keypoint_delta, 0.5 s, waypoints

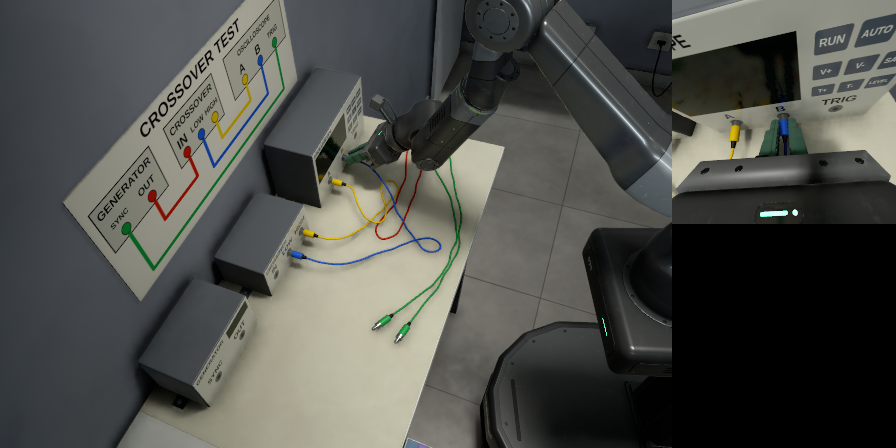R -40 892 867, -73 63 25, 40 11 91, 12. Camera 938, -7 80 60, 100 9 0

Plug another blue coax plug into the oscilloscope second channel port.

R500500500494498485507502514
